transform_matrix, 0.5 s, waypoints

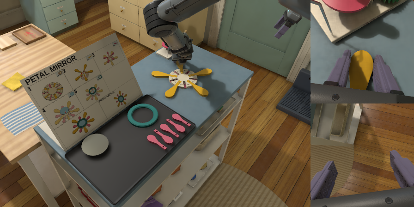R 404 -342 136, 22 29 -93, 74 -67 -3, 94. L 529 162 20, 58 -25 -77, -36 -93 4, 40. Base. Camera -431 747 813, 64 -30 -71, -42 -91 0
right matrix: 0.630 0.744 0.221 0.404 0.685 -0.667 0.293 -0.342 0.365 -0.033 -0.930 0.136; gripper: 0.094
left matrix: 0.731 -0.355 0.582 0.529 -0.252 -0.934 -0.254 0.162 0.634 0.039 -0.772 0.020; gripper: 0.040
base: 0.000 0.000 0.000

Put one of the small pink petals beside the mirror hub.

left matrix: 0.733 -0.349 0.584 0.529 -0.247 -0.936 -0.250 0.163 0.634 0.039 -0.772 0.025; gripper: 0.054
